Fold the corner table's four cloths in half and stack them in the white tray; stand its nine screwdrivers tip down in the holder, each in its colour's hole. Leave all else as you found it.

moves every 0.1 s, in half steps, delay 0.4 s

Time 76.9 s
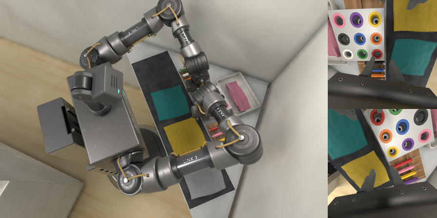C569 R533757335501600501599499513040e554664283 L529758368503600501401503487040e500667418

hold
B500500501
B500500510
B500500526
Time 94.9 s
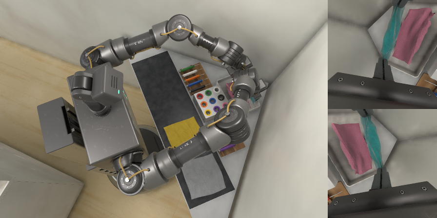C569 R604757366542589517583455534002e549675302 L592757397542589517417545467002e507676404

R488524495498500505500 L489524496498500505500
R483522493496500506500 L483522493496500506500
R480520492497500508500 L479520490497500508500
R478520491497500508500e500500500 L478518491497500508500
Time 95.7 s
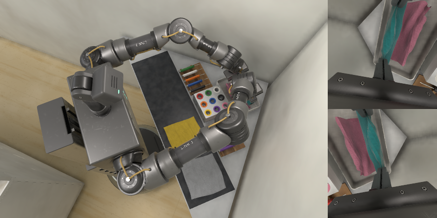C569 R601766364536592515585461534002e550680302 L588766395536592515415539466002e508680404

R478518491496500509500 L478520491496500509500
R479518490496500509500 L478518491496500511500
R478520491496500511500 L479518490496500511500
R478520491496500511500 L479518490496500511500
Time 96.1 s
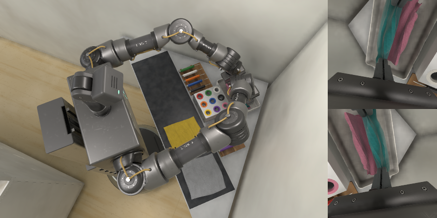C569 R596771362531594512588467535002e551681302 L584770393531594512412533465002e508682405

R479520490496500511500 L479520490496500509500
R479520490496500509500 L480522492496500509500
R482520491496500509500 L481522494497500508500
R486518494496500506500 L486516494499500507500
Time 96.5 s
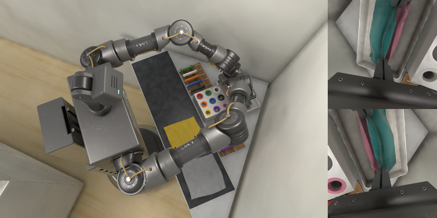C569 R592775360524597510590474536002e551682302 L579775391524597509410526464002e509684404

R491514496498500505500 L491512496498500505500
L495508498
hold
hold
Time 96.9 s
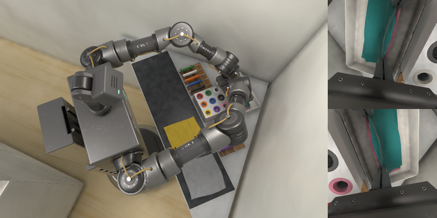C569 R588779358517598507591481537002e551685302 L575779389518598507409519463002e509687404

hold
R499500498500500500518 L500498500500500500518
hold
R500500500
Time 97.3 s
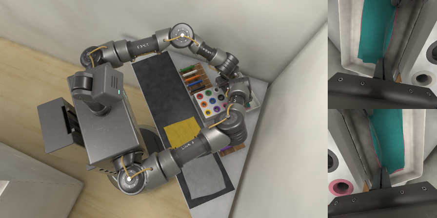C569 R587780358516599507591483537002e551686303 L574780389516599506409517463002e509688404

hold
hold
hold
L499500498
hold
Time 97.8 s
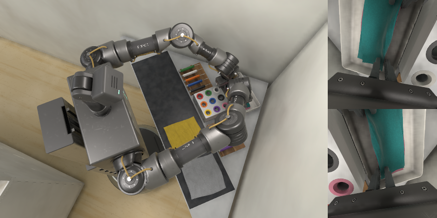C569 R587780358516599507591483537020e551686302 L574780389516599506409517463020e509688404

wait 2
R500490500 L500490500
R500480500501500497500 L500480500
R500466500 L500466500501500497500e496470504
R497458499501500497500 L500458500e495462503
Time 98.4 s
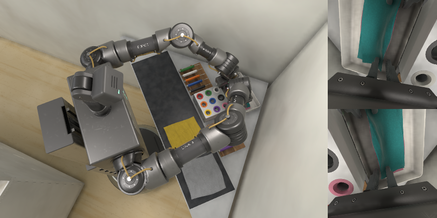C569 R587780358516599507591483537020e551686303 L574780389516599506409517463020e509688404

R497452499 L497452499e492460506
R495454498 L495454498e491468509
R494454496 L492454497500500500500e492466506
R492456497 L492454497e492470506
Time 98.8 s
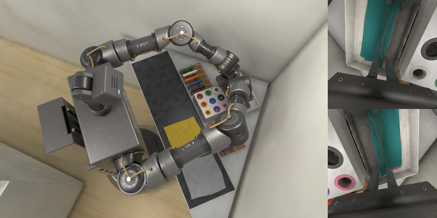C569 R587775358517598507591482537020e551684301 L575775389517598507409518463020e509685404

R492454497 L492454497e491468504
R491456496 L492456497
R494462496 L494464496
R495474498 L496474497
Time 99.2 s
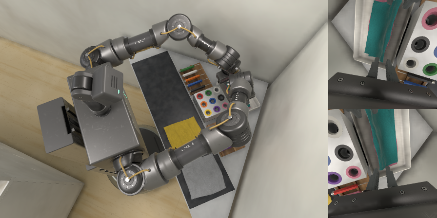C569 R586766357518598507591481537020e551677299 L573766389517598507409519463020e507677406

R497486499 L497486499
hold
hold
hold
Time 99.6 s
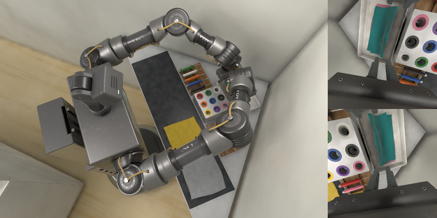C569 R584757357518598507591481537020e550670297 L572757388518598507409519463020e506671406

R484502495498498501520 L481500494500498500520
R466502490497496504500 L460502487499496503500
R443500484498492505500e504482480 L436500479496492506500
R429500480496490506500 L419502473496490506500
R421500477496488506500 L410500473496488506500
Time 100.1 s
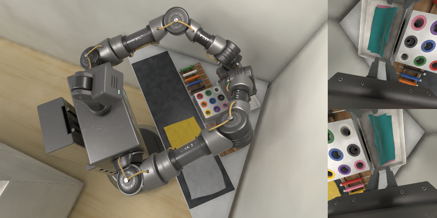C569 R584756357518598507591481537020e550669297 L572756388517598507409519463020e505670407

R421502477496488509500 L410502472496488509500e483490533
R421502477496488509500 L409502470494488510500e485490528
R424502478496490509500 L411502471496490509500e488496524
R423502476495490507500 L410502472496490509500e488498522
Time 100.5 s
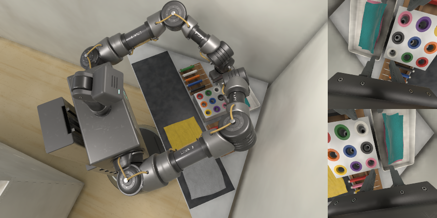C569 R574757354514599506590485542040e551666293 L560757384514599506410515459040e502668413

R421502477495490507500 L409502470496488509500e490496516
R422502479496488509500 L410502472496488509500e489484510
R424502478496488509500 L411502471496490509500e490478503
R436502481495492507500 L427502476496490509500e493484499
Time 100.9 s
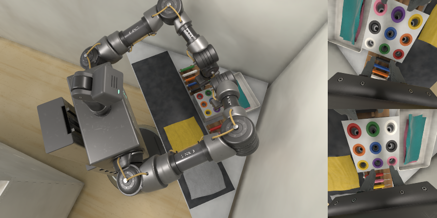C569 R557757349508600504586491549040e551664289 L541757378509600504413509451040e499666419

R455502487496494506500 L448500481
R477502494 L470500490497496504500
L489502496499498503500
R500500500 L500502500
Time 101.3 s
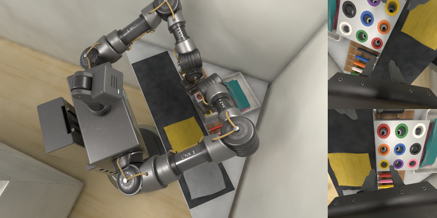C569 R541757344503600501582497557040e551663289 L522758372503600502417503444040e497663422

hold
B500500499
B500500491
B500500475
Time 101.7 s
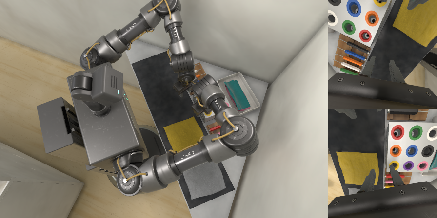C569 R535758342500600500581500559040e551663289 L515758370501600500419501441040e496663422

B500500458
R502500495 L502500495 B500500444
L502498495 B500500434
L500498496 B500500431
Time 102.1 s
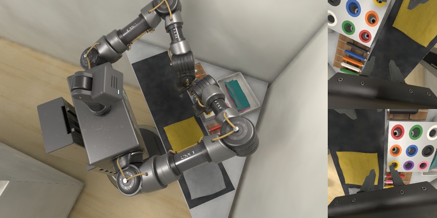C569 R535758342500600500581500558040e551663288 L515758369500600500419500442040e497663421

R499500498 L499500498500502500500 B500500434
B500500441
B500500452
B500500469
